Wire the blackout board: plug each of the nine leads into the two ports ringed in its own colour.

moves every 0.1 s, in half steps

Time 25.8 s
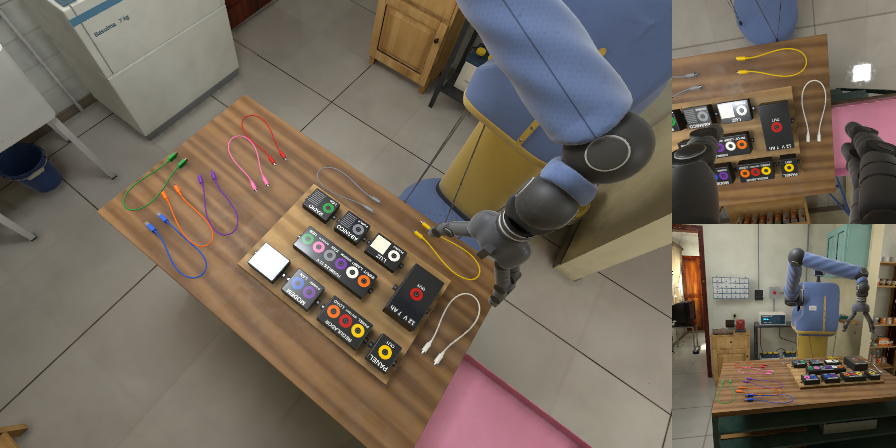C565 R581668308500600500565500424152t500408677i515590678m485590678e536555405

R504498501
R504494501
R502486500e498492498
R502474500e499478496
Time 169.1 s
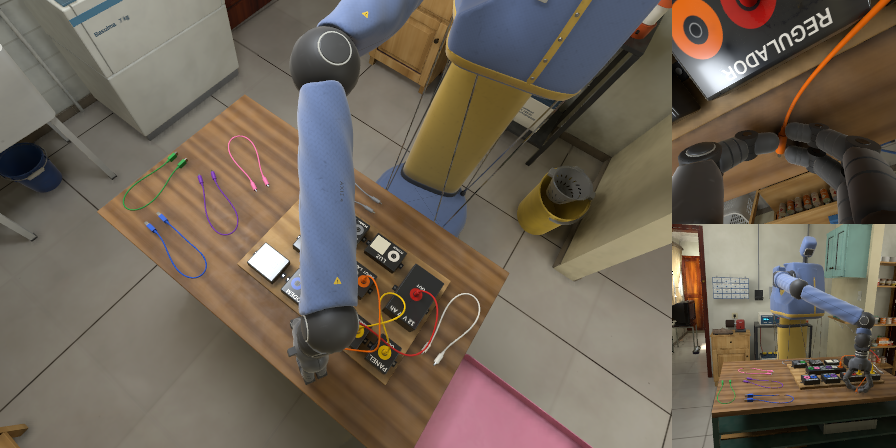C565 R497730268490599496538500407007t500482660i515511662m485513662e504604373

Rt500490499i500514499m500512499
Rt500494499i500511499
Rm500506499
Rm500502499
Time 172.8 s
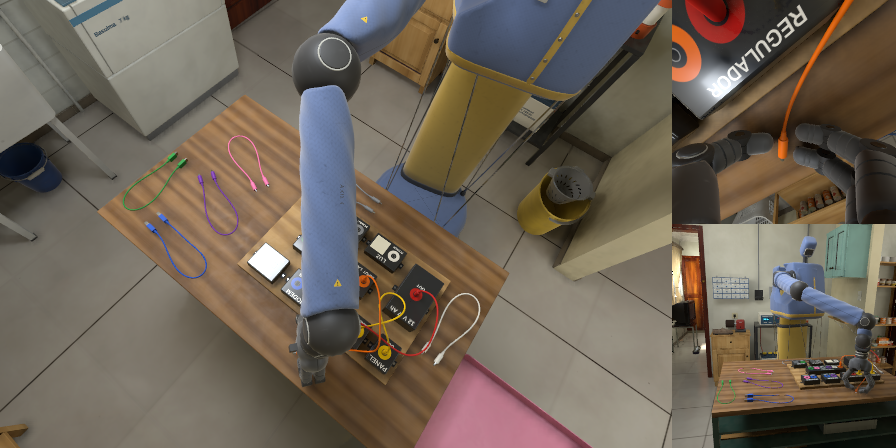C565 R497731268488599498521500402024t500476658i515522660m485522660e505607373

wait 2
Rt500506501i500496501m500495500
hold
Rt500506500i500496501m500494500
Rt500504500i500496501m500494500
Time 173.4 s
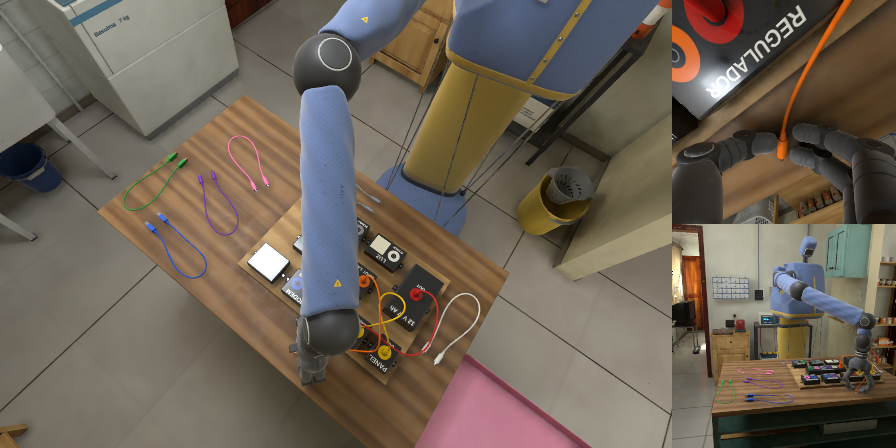C565 R497731268489599498521500402014t500482659i515519660m485518660e505607373

Ri500495501m500495500
Rt500503500m500494500
Rt500503499i500495500m500494499
Rt500504499i500495500m500494499
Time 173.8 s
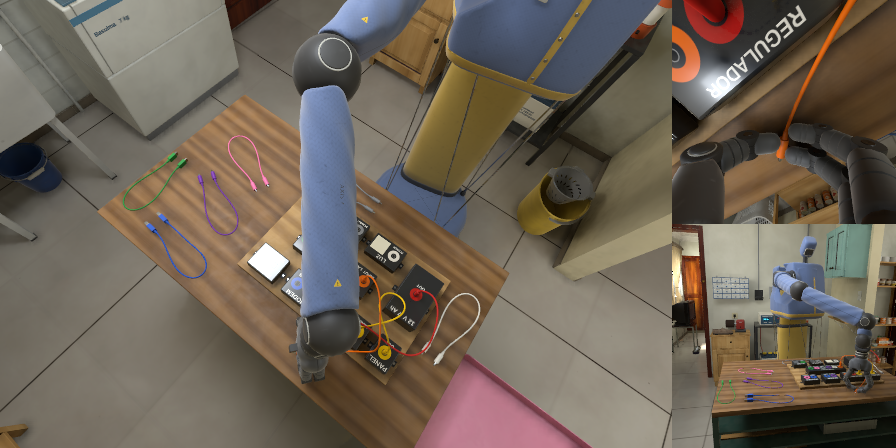C565 R497731268489599498521500402006t500485659i515514660m485512661e505607373

R501500504t500499499i500495500m500500499
Ri500495500
R502502502t500504498i500498499m500497498
Rm500496499
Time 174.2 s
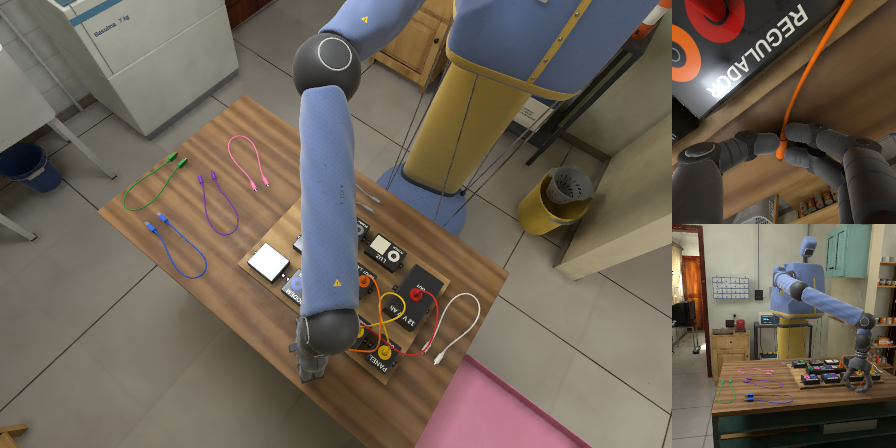C565 R497731268489599498521500402005t500483659i515510659m485511660e505607373

hold
hold
R504502503
hold
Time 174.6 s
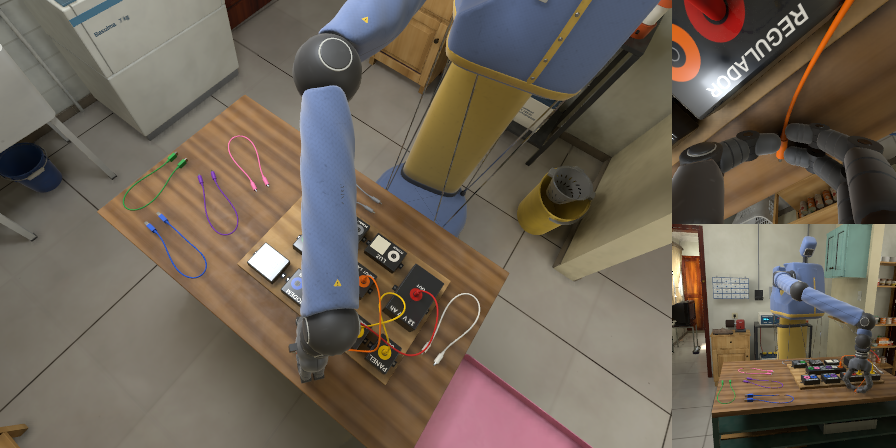C565 R497731269488599498521500402004t500485659i515511659m485511660e505607373

hold
hold
R504488503
R504470503
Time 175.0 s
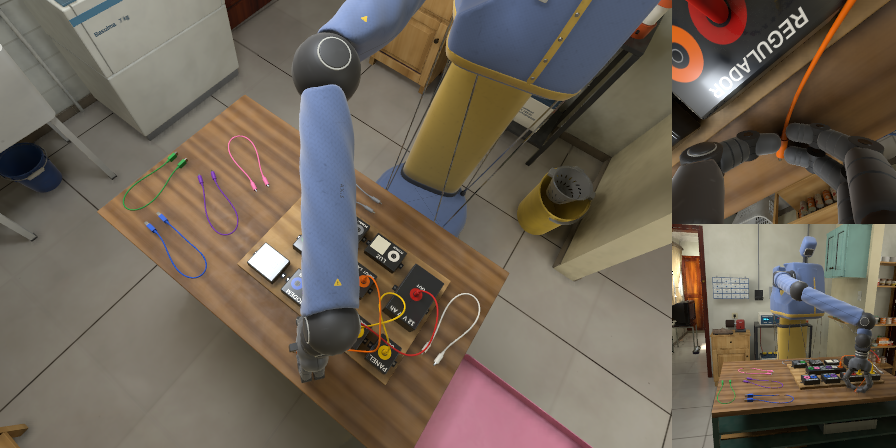C565 R497730269488599498521500402004t500485659i515511660m485511661e505607373

R502438500496500497500
R502410502491498494500
R502402509484504480500t500505498i500497499m500495498e428452551
R502406513478510467500e411464576
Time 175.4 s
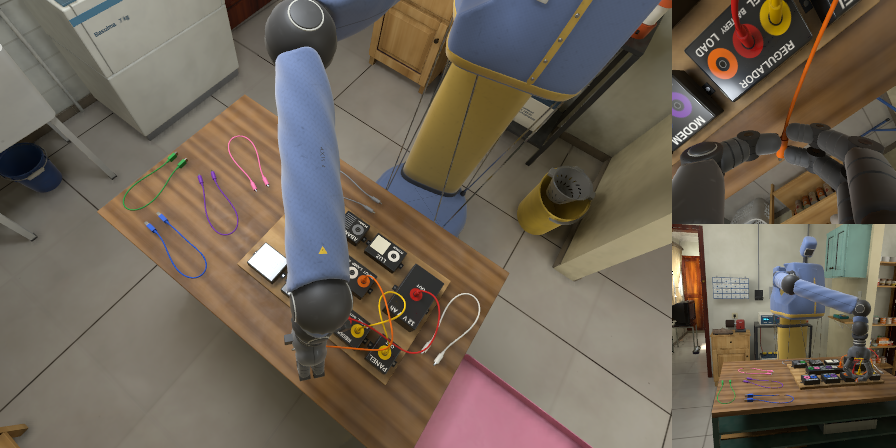C565 R497713269497599489519490402004t500485659i515512660m485511661e494598381

R503418517474514458500t500505497i500496498m500494497e402494600
R503438523474520450500t500506497i500495498m500493497e403528615
R504456529473526441500e406552622
R505468534476528440500t500507496i500495497m500492496e419574628
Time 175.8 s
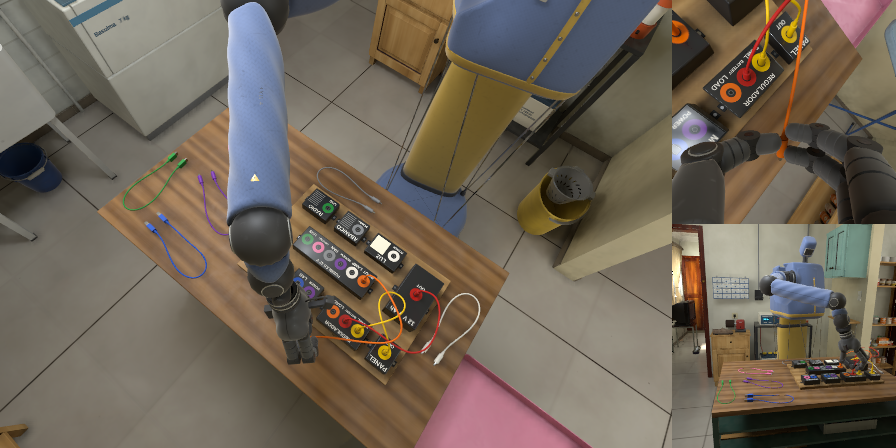C565 R499702273524593472500471404003t500485659i515511660m485511661e473600405

R506478540478526438500e432584621
R506490548482524437500t500509495i500494497m500491495
R508498551484522438500
R508498553486520438500
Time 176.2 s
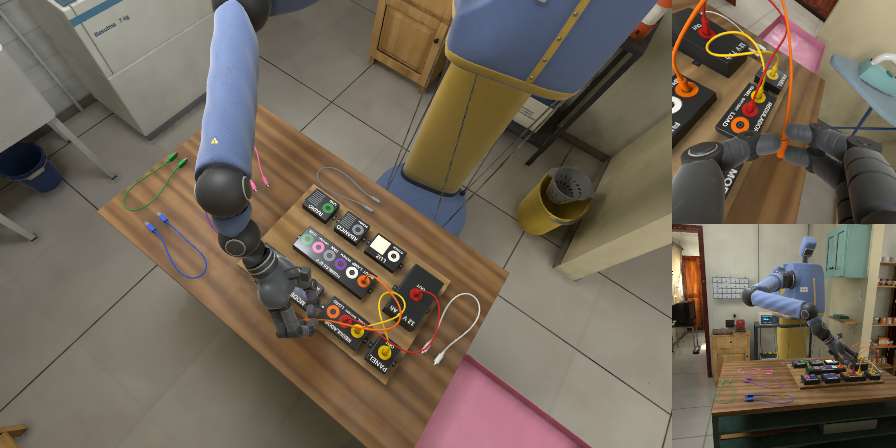C565 R501698283555568452465466412003t500485659i515510660m485511661e460617431

R508500551490518441500t500510494i500493496m500490494
R506502548491516443500
R508502551491512443500e502582580
R510504553491510443500t500511493i500492496m500489494e505574575
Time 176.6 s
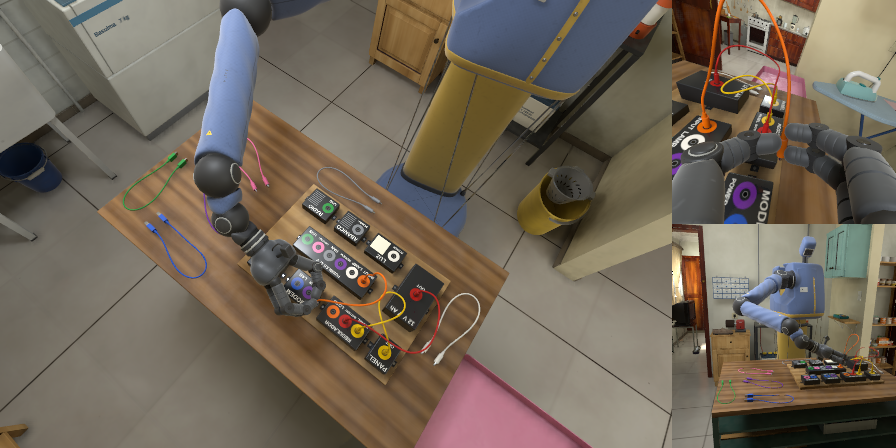C565 R502697291570543443447478418003t500485659i515510660m485511661e458634450

R514514544494508448500e514572554
R520528531497506453500t500512492i500492495m500488493
R531544506501504467500
R540554486502502482500
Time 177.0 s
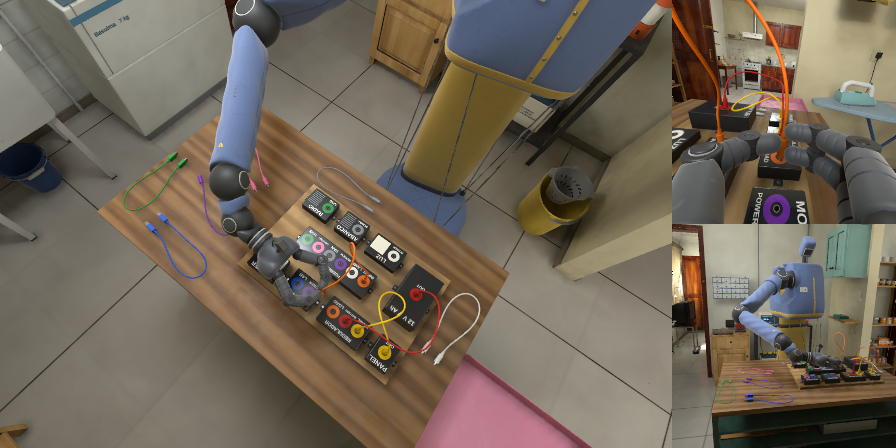C565 R507703297577519439439496421002t500486659i515510660m485511661e462647458

R546540473502500492500t500514492i500491495m500487493
R545522470
R533506478
R520500490t500515490i500490494m500485492
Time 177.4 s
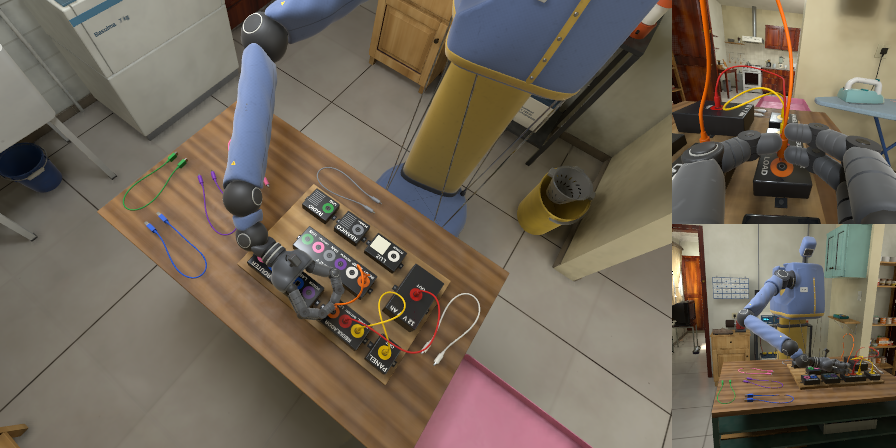C565 R514708291578517439439498421002t500486659i515510660m485511661e466654453

R511496496
Rt500516490i500489494m500484491
hold
Rt500517489i500488493
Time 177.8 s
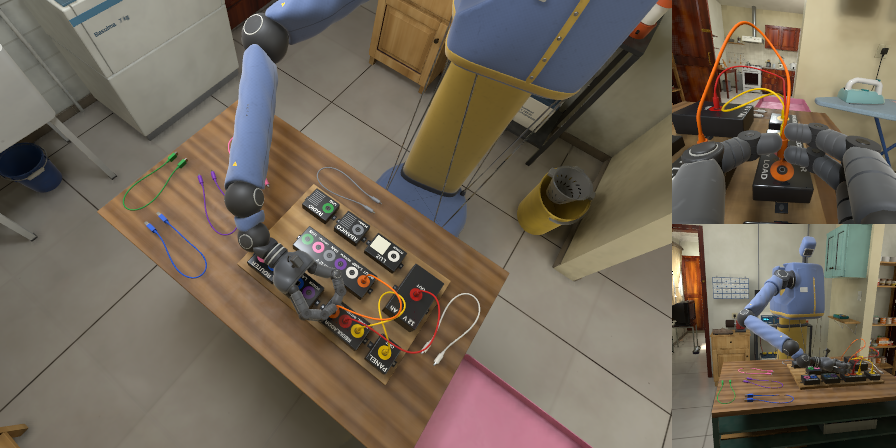C565 R515708291578517439439498421002t500486659i515510660m485511662e467654452

hold
Rt500518488i500487493m500483490
hold
Rt500519487i500486492m500482489
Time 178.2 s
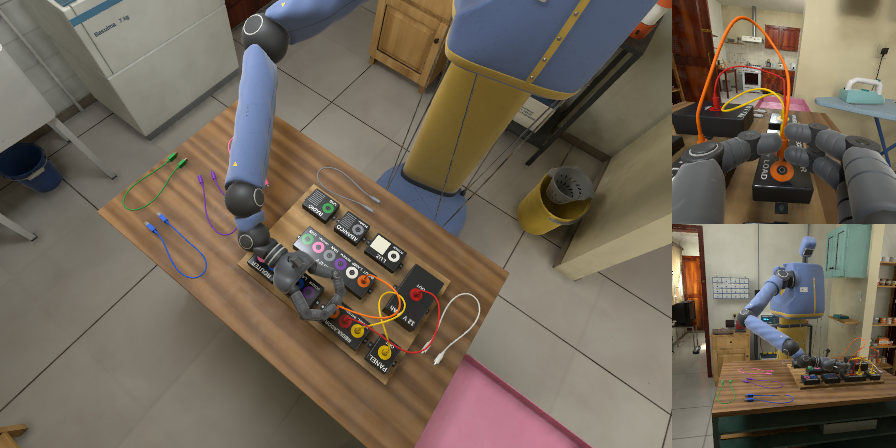C565 R515708291578517439439498421002t500486660i515509660m485511662e467654452

hold
hold
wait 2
R500500500498500498500
R496504501497498495500
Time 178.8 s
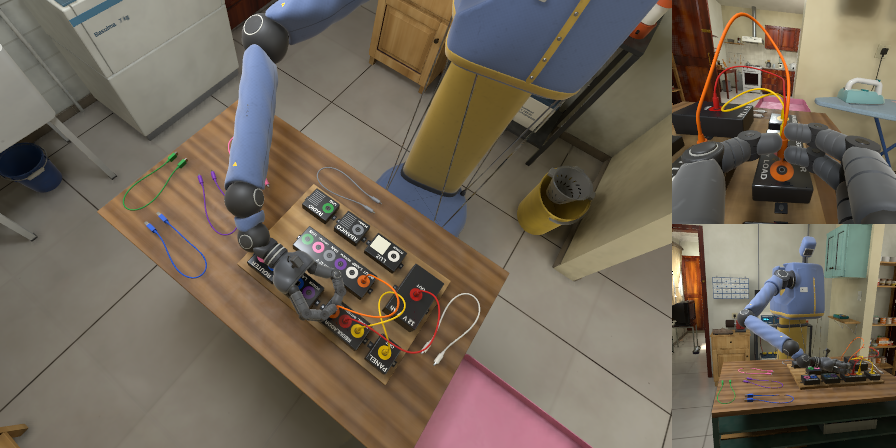C565 R515708291578517439439498421002t500486660i515509660m485511662e467654452

R495506503497498495500
R498506502496500497500
R502508500
R506506499
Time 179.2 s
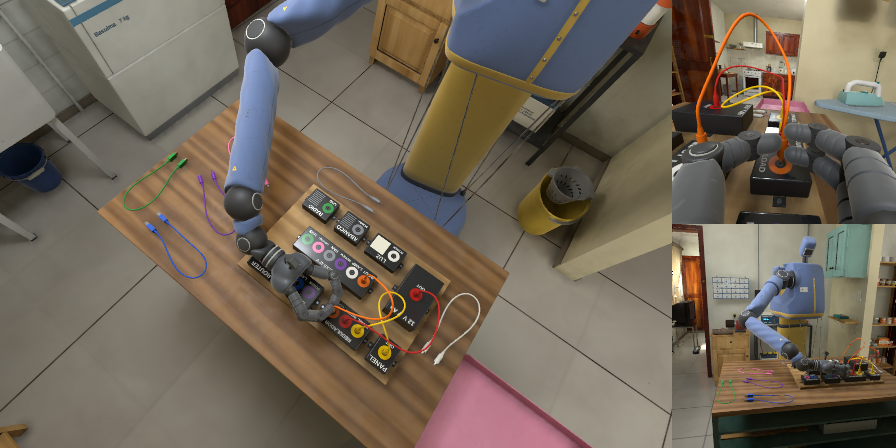C565 R514710291578513439439498421002t500486660i515509660m485511662e468656451

R508506500
R509506498
R506506499
R502506500
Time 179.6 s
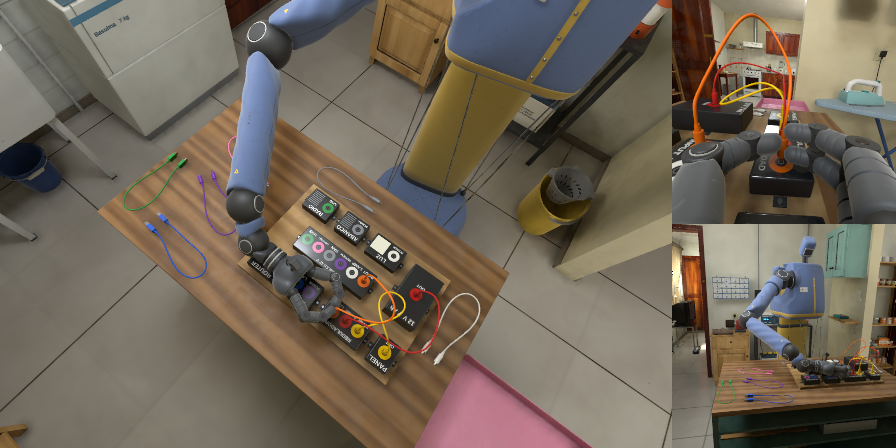C565 R515712290578513439439497421002t500486659i515509660m485511662e469657450

R502496500
hold
R504496501
hold
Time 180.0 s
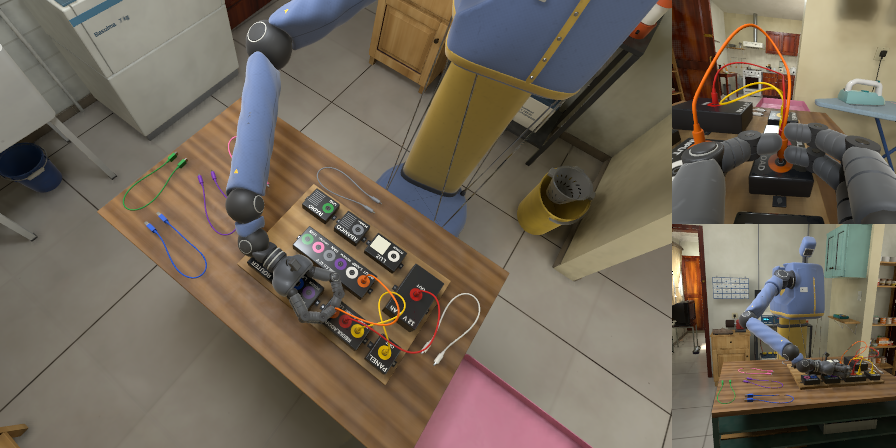C565 R515712290578513439439498421002t500486660i515509660m485511662e469657450

hold
hold
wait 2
R502496500
R502492502
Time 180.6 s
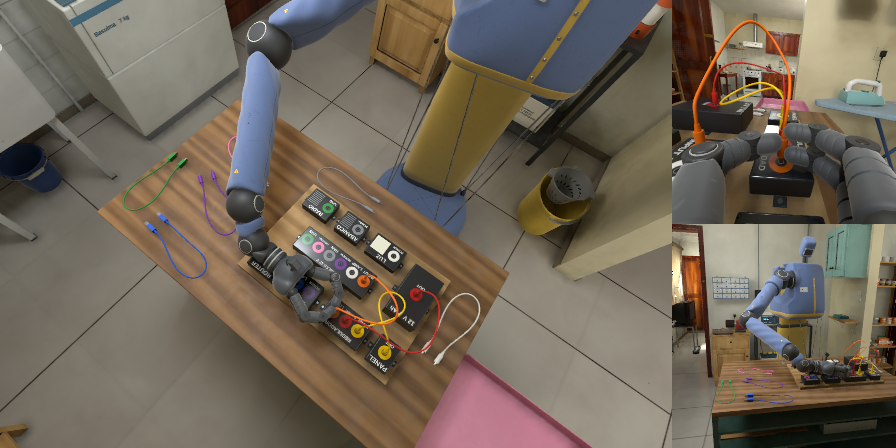C565 R515712290578513439439498421002t500486660i515509660m485511662e469657450

hold
R499494504502500500500
R501500504
R502504502
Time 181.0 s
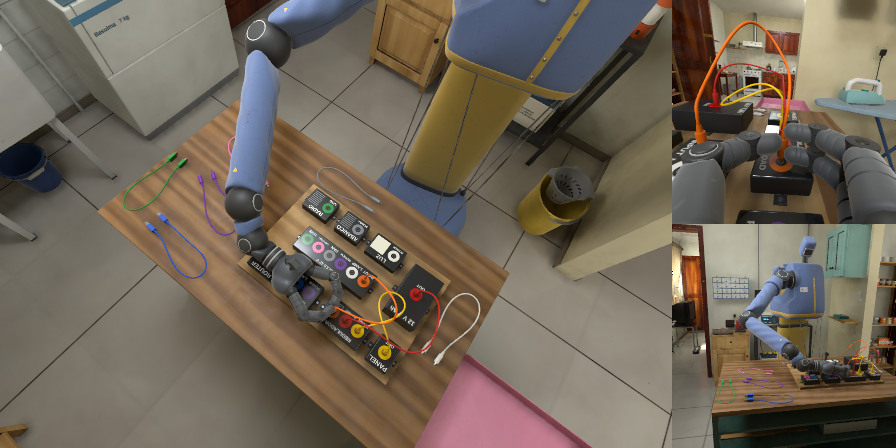C565 R514712291578514439439498421002t500486660i515509660m485511662e468657451

R504506501
R502506500
R502508500
R502512500
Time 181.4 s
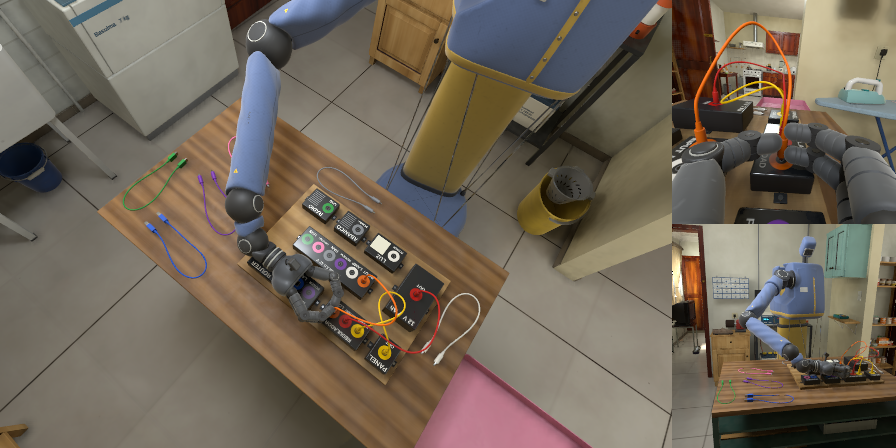C565 R514713291578514440439498421002t500486660i515509660m485511662e469657450

R502514502
R502516502
R502520502
R501524504
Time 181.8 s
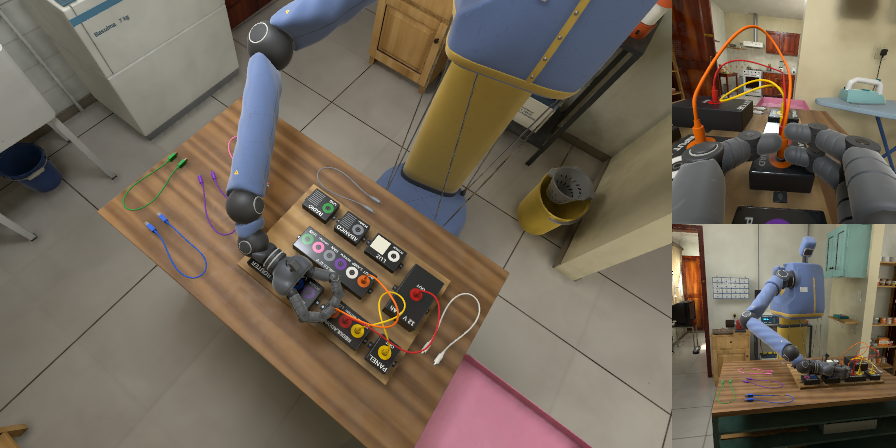C565 R514714290578514440439498421002t500486660i515509660m485511662e470658449

R502522502
R502526502
R502530502
R502536502
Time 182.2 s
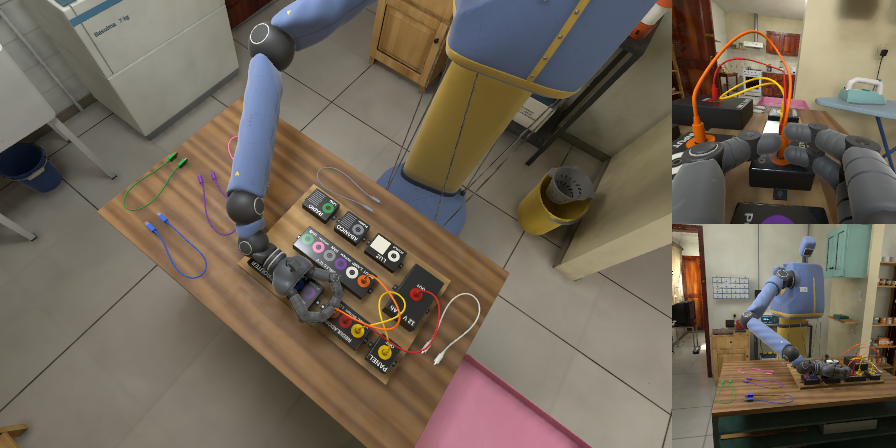C565 R514715291579513440439497421002t500486660i515509660m485511661e470658448

R501540504
R502498500502500500500t500520486i500485491m500481489
hold
R500500500500500498500
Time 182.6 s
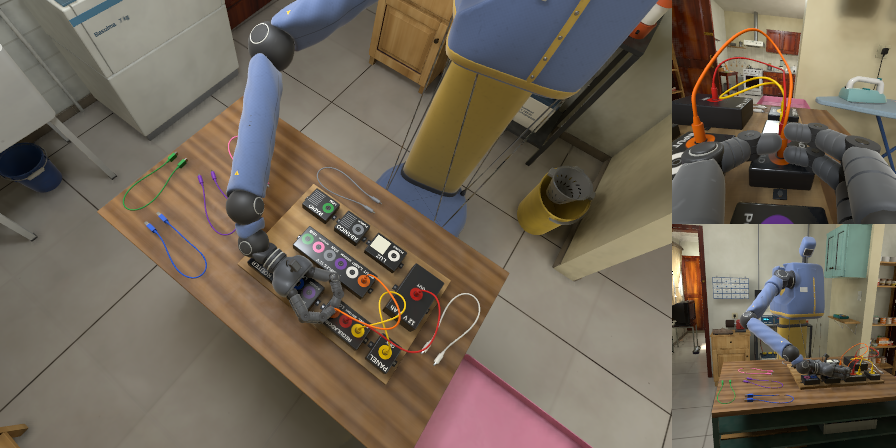C565 R515715291579514440439498421002t500486660i515509660m485511662e470658449

hold
hold
hold
hold
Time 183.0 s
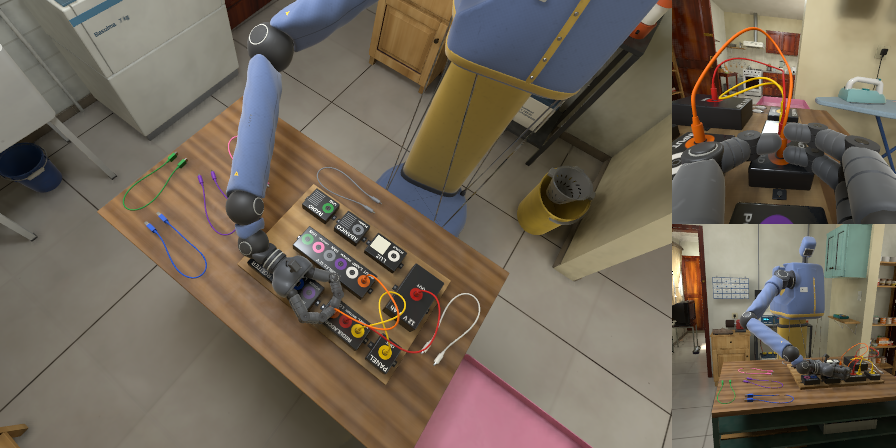C565 R514715290578514440439498421002t500485660i515509660m485510662e470658449

R504496503500500500500
hold
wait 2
Ri500486491m500482489
R502498502t500513490i500493494m500490492
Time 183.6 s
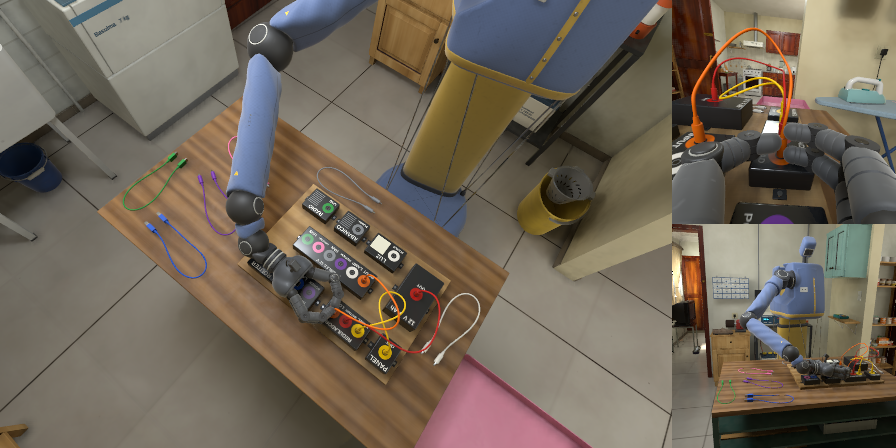C565 R514714290578514439439497421002t500485660i515509660m485510662e470658450

R501500504502500498500t500500496i500505498m500503496
Rt500491499i500513500m500512498
Rt500489500i500514501m500512499
Rm500512501
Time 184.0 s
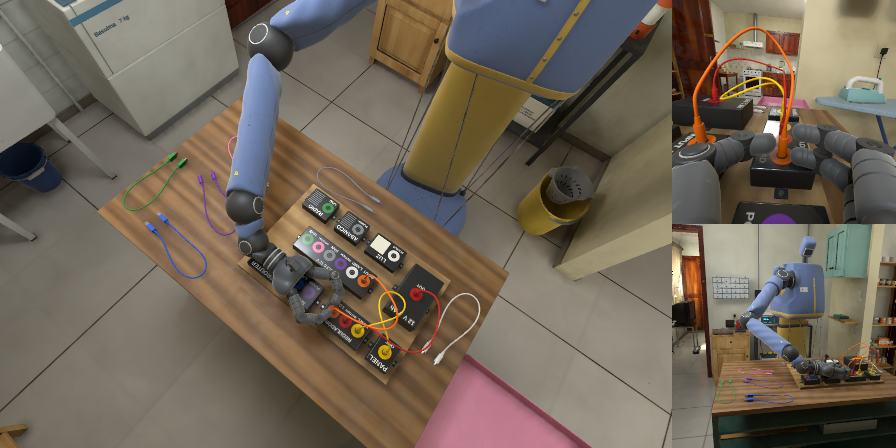C565 R514715291579514440439498421017t500479658i515519659m485518659e470658450

Rt500496501i500504501m500509501
hold
Rt500501500
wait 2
R502500502m500501501
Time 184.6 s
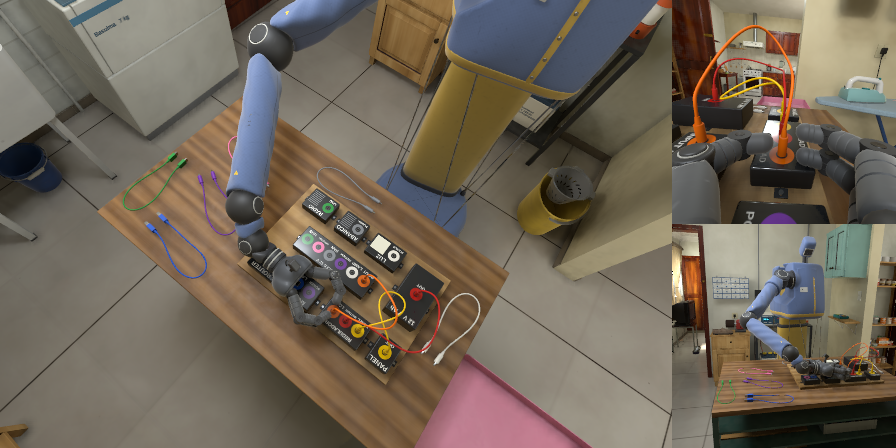C565 R514715291578514440439498421026t500476659i515523660m485526660e470658450

R497500505m500500501
R487500514m500499501
R475496523
R465486532500500500500m500498500
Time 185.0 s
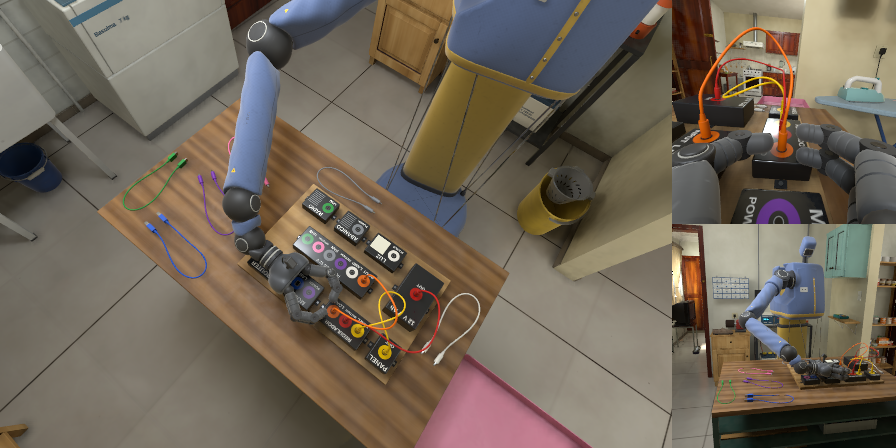C565 R511714293578514440439498421025t500476659i515523660m485525661e469657452

R463468533499500504500m500498500
R472436525498496512500m500498500
R485404515496492520500
R497380505495490525500e457410499
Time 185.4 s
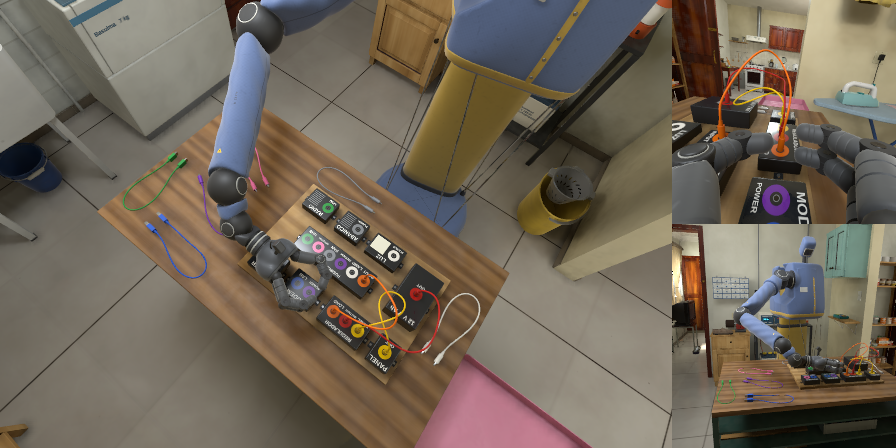C565 R505703298579519441441492419024t500476659i515523660m485523661e462648458

R507370497496488532500
R523364488495486536500
R544364476493482535500
R574384460493480535500
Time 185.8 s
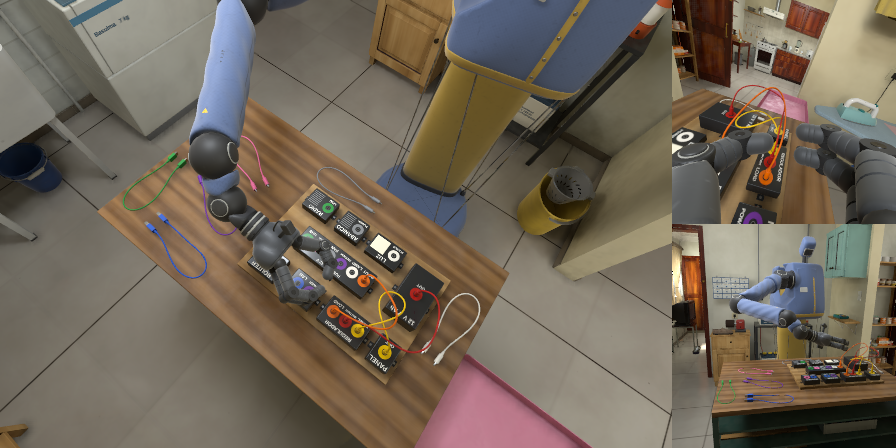C565 R507679297577533446451478416024t500476659i515523660m485523661e455628454

R599402445495478536500e508418400
R621432435501476537500e526422375
R626460432503478537500e539428361
R630484431504478540500e554428354
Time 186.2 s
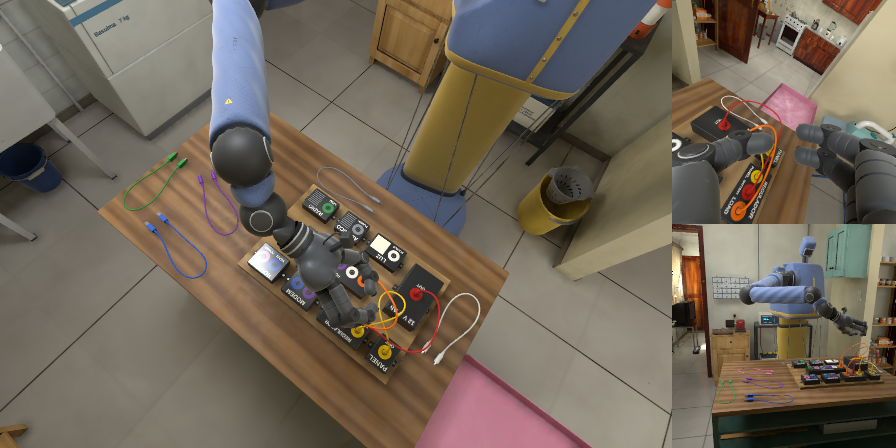C565 R532662283573554459475465410024t500476659i515523660m485523661e460613430

R626494434506478542500
R621506437505480544500
R612518441506482542500
R603534447506484542500e598442371
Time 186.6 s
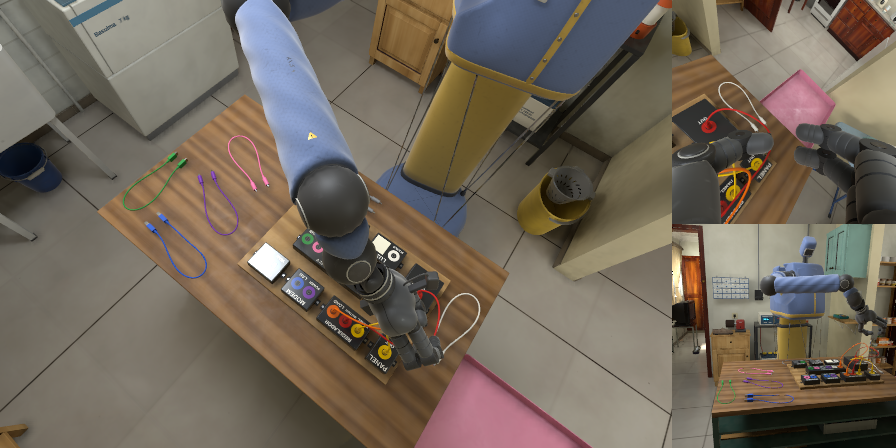C565 R553664271561573470497464407024t500476659i515523660m485523661e476598400

R591552453508486540500e606450379
R582566458508488540500e613460386
R570580465510488543500
R556596477509490547500
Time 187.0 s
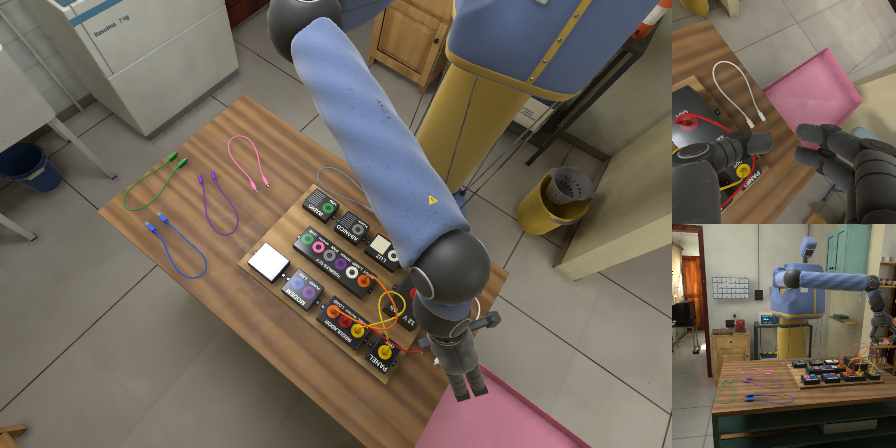C565 R572679260537591482520474406024t500476659i515523660m485523661e499589376

R540604484510490549500
R524618493512490553500
R515620499510490553500e645506421
R508608502509492547500e637504438
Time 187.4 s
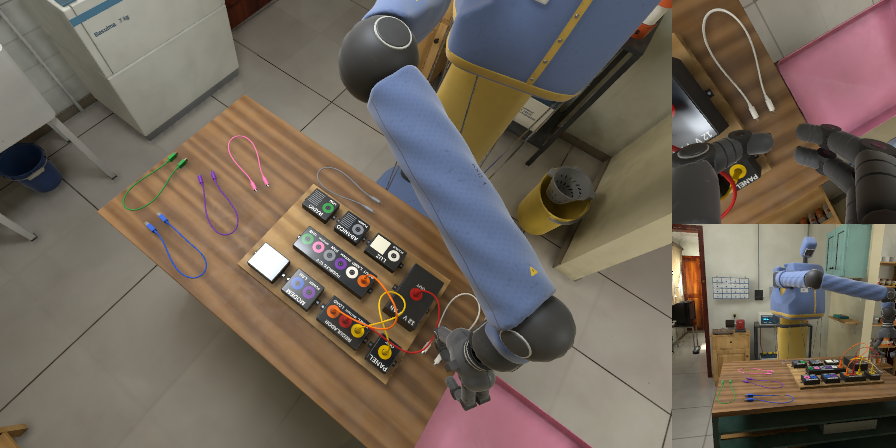C565 R577700258508599491532489406024t500476659i515523660m485523661e526589359

R504586503507494536500e618516453
R501564504504498521500e575532474
R499532504
R499516504
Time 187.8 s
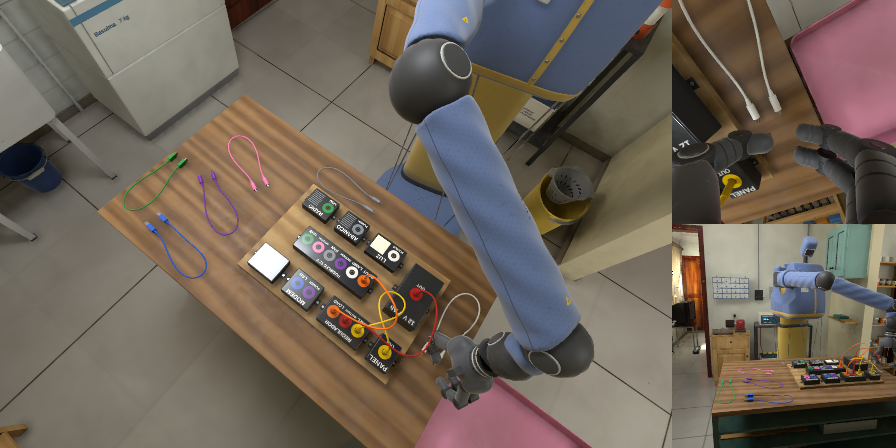C565 R576717258487599495537500407024t500476659i515523660m485523661e542591353

R503508505500500502500
hold
hold
hold
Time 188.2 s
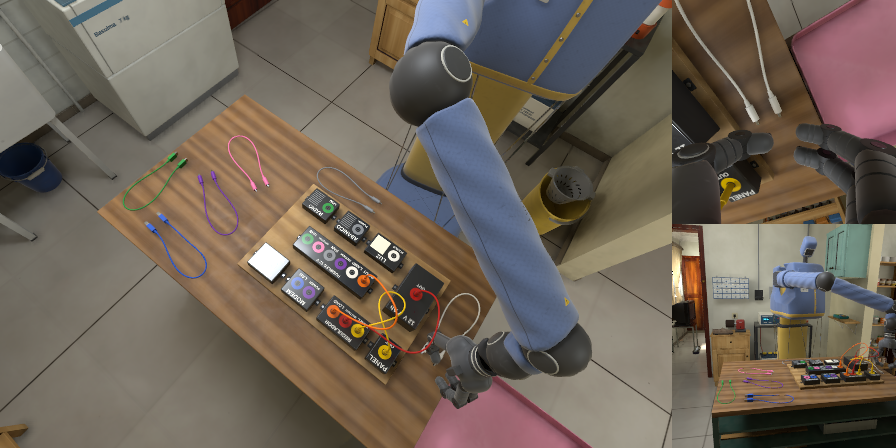C565 R577718258486599495537500407024t500476659i515523660m485523661e542592353

hold
R502468502
R502442502500498500500
R501452504500486500500
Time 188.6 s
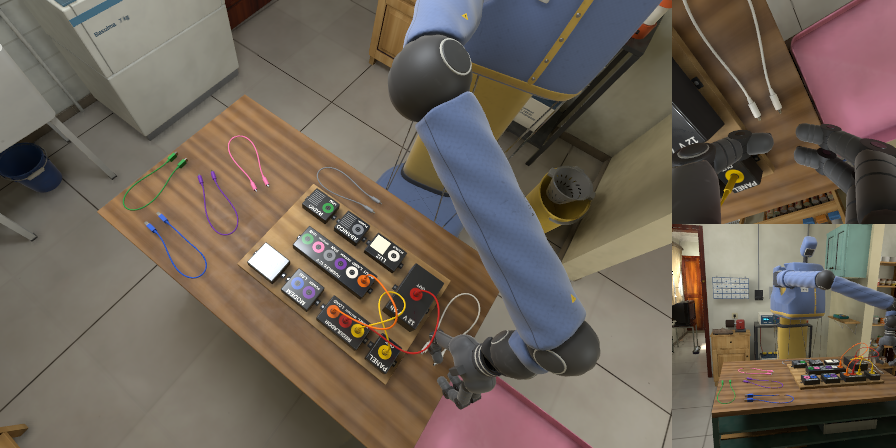C565 R577714258486599495537500407024t500476659i515523660m485523661e541589353

R500484508502472498500
R498500508504464499500
R499500506504464501500
R499500506504464501500e498490500
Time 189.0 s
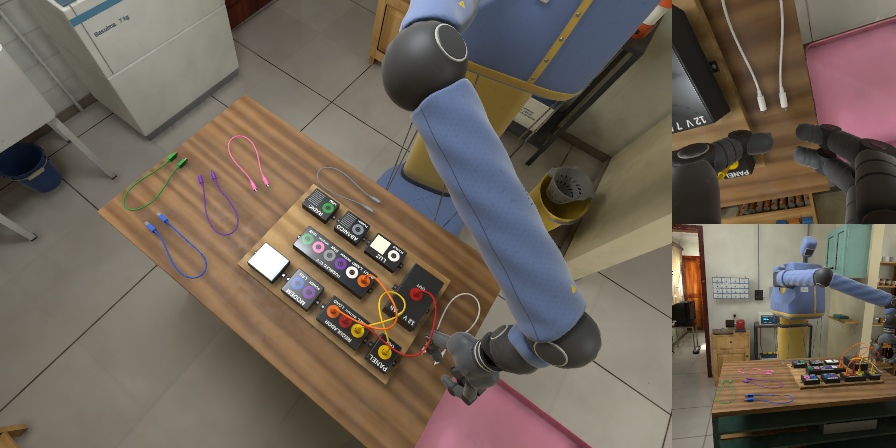C565 R576711259488599494558502419024t500476659i515523660m485523661e538586354

R498498508502462498500
R498498508502462498500
R500498508504464499500
R500500508504464501500
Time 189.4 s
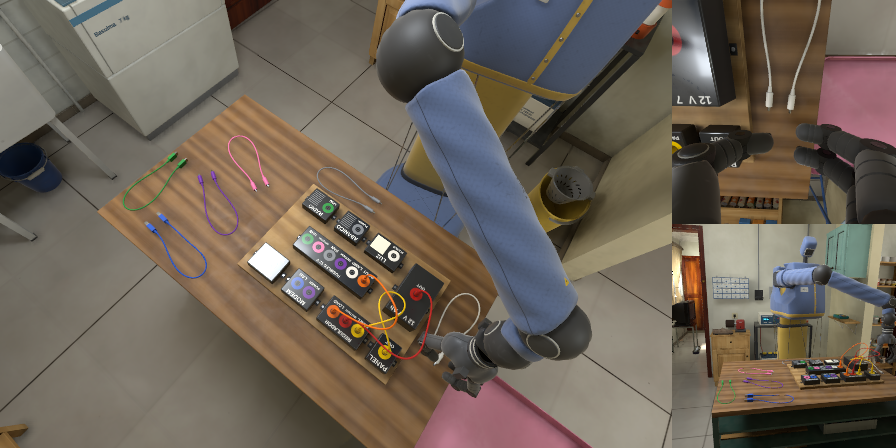C565 R575711260491599493578503438024t500476659i515523660m485523661e536583355

R498500508502464500500e498490502
R498498508502464498500e498490502
R498496508504464499500e502488500
R498500508504464501500
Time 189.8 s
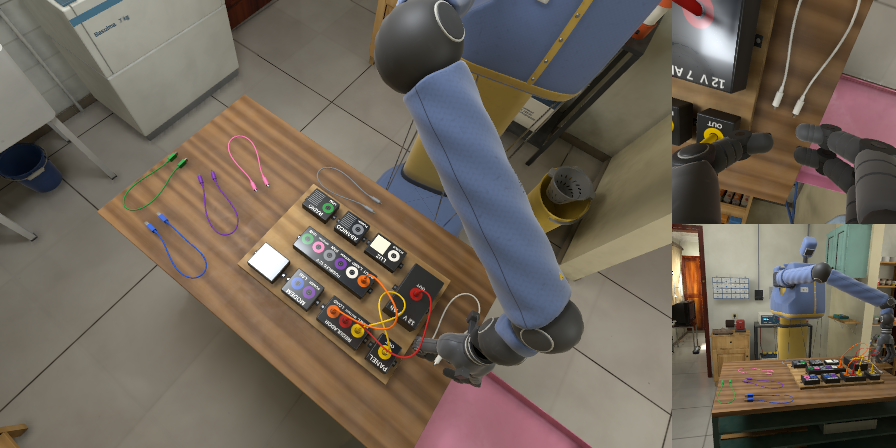C565 R575711262493600493592504461024t500476659i515523660m485523661e535579356

R499500506502464500500
R499498506502464498500
R498498508502464498500
R498500508504464499500
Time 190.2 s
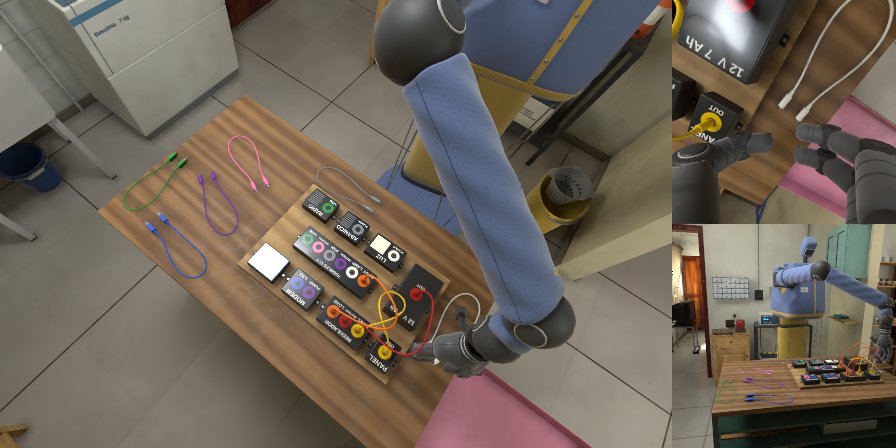C565 R574712263495600494599504487024t500476659i515523660m485523661e533576357

R500500508504464501500
R501498506502462500500
R500498508502464500500
R498498508502464498500
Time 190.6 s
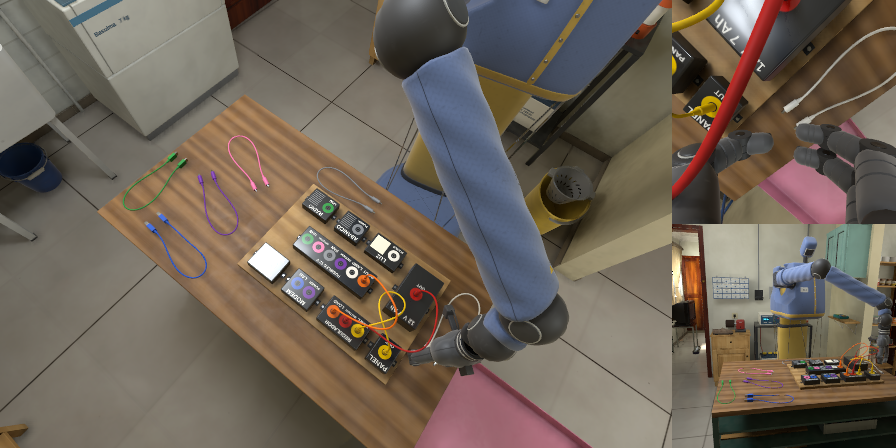C565 R573712264497600495599504515024t500476659i515523660m485523661e533574357

R499500506504464499500
R498500508504464501500e500514498
R500500508502464500500
R498500508502464498500
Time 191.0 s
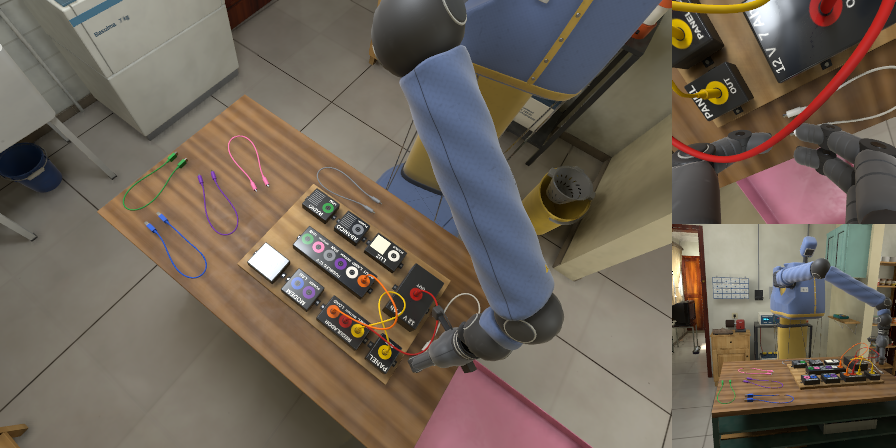C565 R573712266498600496593503538024t500476659i515523660m485523661e532574357

R499498506504464499500e507506497
R498498508504462501500e500518498
R500500508502464500500
R499500506502464500500
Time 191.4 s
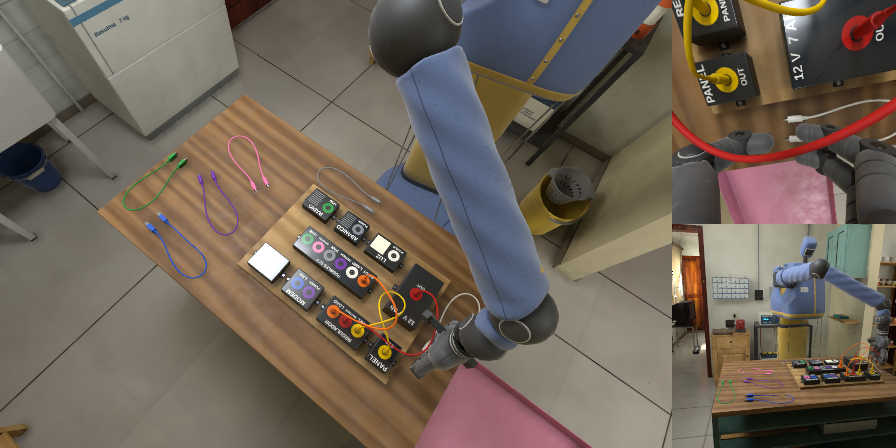C565 R572713267500600498579501562024t500476659i515523660m485523661e532574357

R499502506502466500500e507514495
R501520504502478500500e503540495
R502544502
R502554502
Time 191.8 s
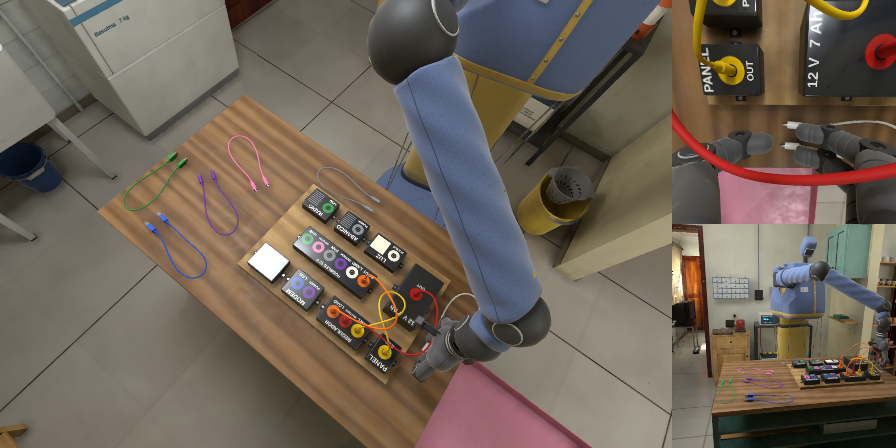C565 R571716268500600500565500576024t500476659i515523660m485523661e532579357

R504550501
R504530503
R504508503
hold
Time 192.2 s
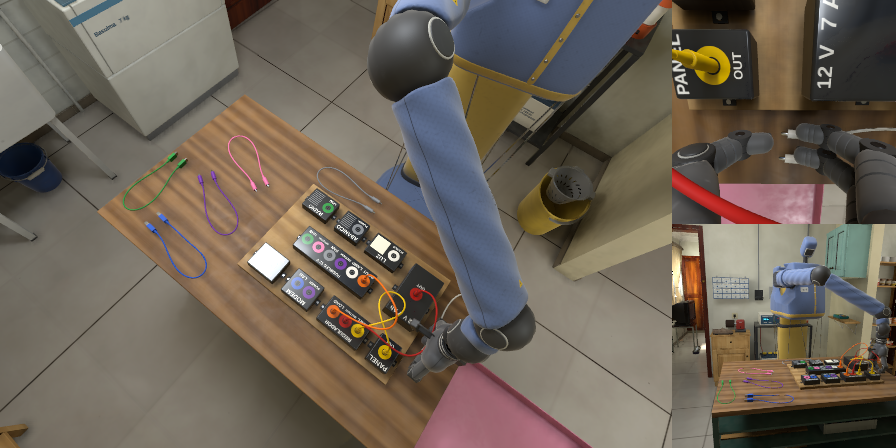C565 R571725268500600500565500576024t500476659i515523660m485523661e533584356

hold
R502498500
R502504500
R502508500
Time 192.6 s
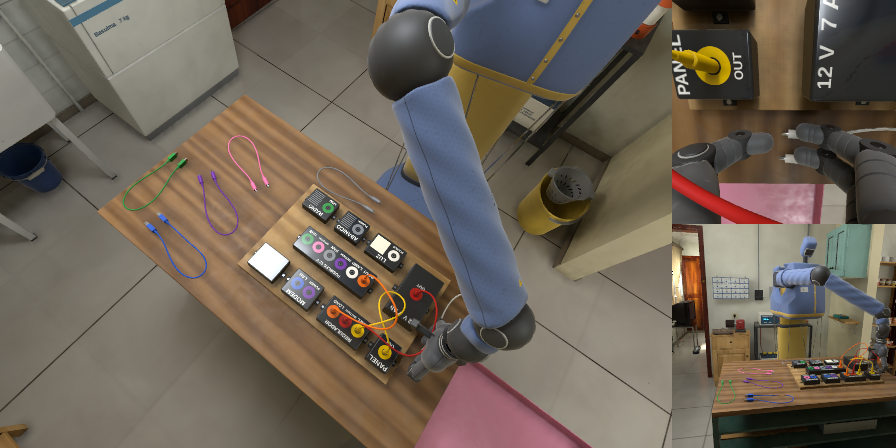C565 R571725268500600500566500576024t500476659i515523660m485523661e533584356

R502510502
R502508502
R504508503
R504508501
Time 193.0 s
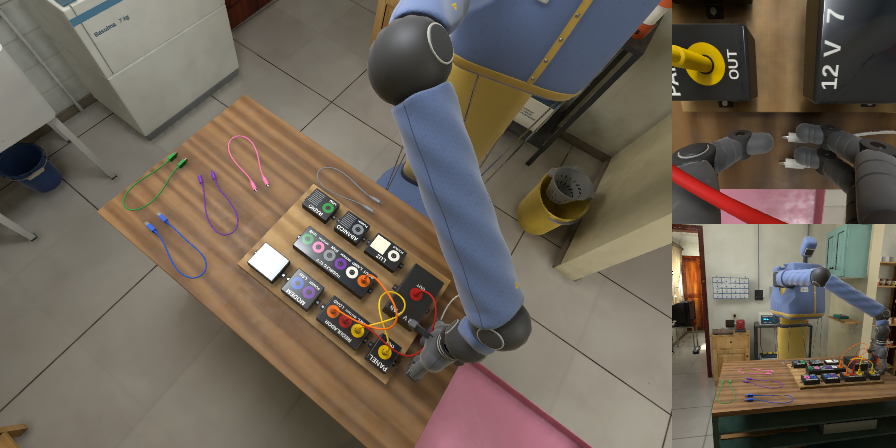C565 R571728268500600500566500576024t500476659i515523660m485523661e533586356

R502510500
R502510500
R504508501
R506502499
